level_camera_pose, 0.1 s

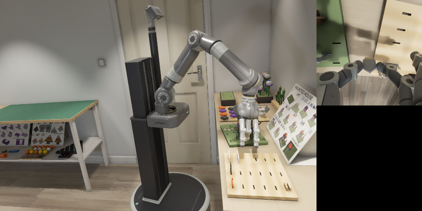R 365 548 1049, -13 99 -4, -11 -5 -99, 27, tips 0 -25 176, 30 98 175, 0 25 177, -30 95 176. Base. Camera 649, -4 31 95, 99 12 0
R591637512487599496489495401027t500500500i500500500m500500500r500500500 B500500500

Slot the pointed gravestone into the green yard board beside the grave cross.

R596638525487599496492495400013t500506498i500498500m500488496
